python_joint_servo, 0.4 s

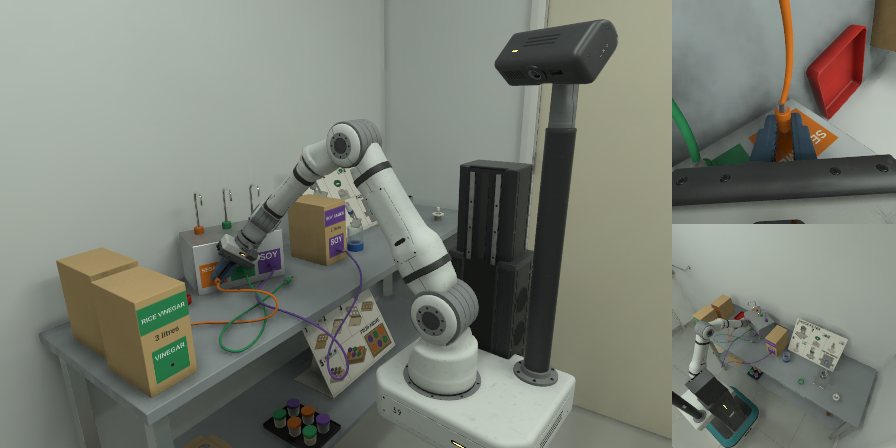R joints 85 28 103 61 30 -24, 211 -627 873, 48 -46 -75, 76 -20 61, 15. Torso joints 350. Base. Camera 823 435 1370, -69 -67 -29, -69 73 -4
arm.servo_j([1.489, 0.495, 1.791, 1.073, 0.528, -0.413])
arm.gripper.move(0.015)
torso.move(0.350)
base.move(0.000, 0.000, 0.000)

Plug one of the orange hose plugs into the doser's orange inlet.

arm.servo_j([1.496, 0.515, 1.758, 1.047, 0.541, -0.377])
arm.gripper.move(0.000)
